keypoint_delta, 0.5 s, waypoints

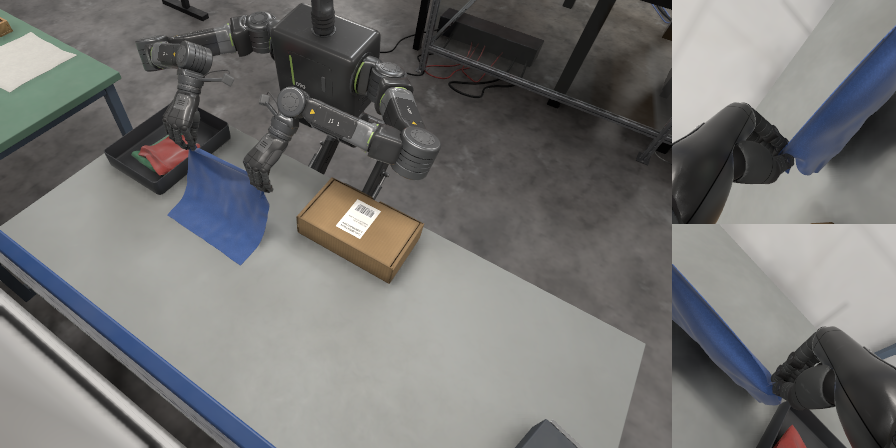R -365 857 890, -3 99 -11, -32 -12 -94, 0, tips 14 41 125, 21 51 126, 4 50 126, -13 47 122, -27 49 109. L -162 859 755, 1 98 -18, 75 11 65, 0, tips 15 -46 123, 19 -54 126, 2 -47 125, -13 -47 121, -28 -49 109. Base. Camera 1883, 2 80 59, 100 -3 0

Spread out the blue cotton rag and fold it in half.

R518525527502500506502501506t506533483i498479490m501490495r500501500l500500500 L519524527502500505502501505t505471485i500521491m503509494r500499500l500499500 B500500500
